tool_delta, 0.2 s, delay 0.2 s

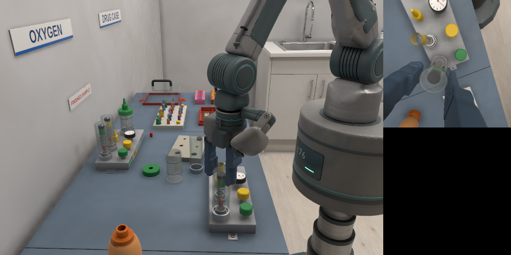R 80 398 621, 1 100 1, 74 0 -67, 42. Base. Camera 549, -1 40 92, 100 2 0

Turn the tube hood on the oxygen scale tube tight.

R483490500499500612497 B500500500
